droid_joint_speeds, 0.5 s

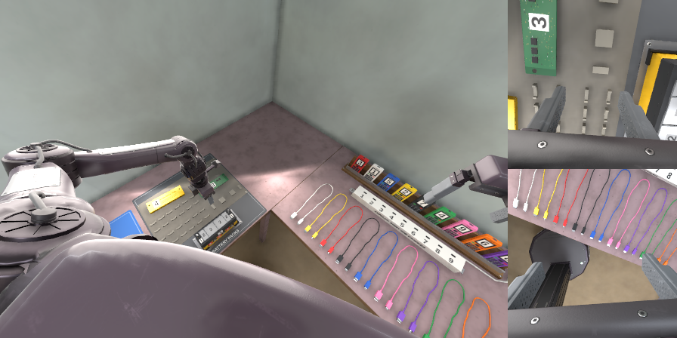R joints -19 129 25 116 -73 33 137, 418 -324 1256, 0 0 -100, 0 -100 0, 110. L joints 44 65 -74 96 -64 -20 85, 393 338 903, 0 0 -100, -47 -88 0, 59. Torso joints 908. Base. Head 20 54. Camera 123 25 1609, 54 20 -81, 34 -94 0

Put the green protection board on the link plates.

[0.01, 0.00, 0.00, 0.01, 0.00, 0.00, 0.00, 0.00, 0.24, -0.45, -0.07, -0.98, 0.02, 0.22, -0.50, 0.46, 0.001, 0.000, 0.000, 0.000, 0.00, 0.00]
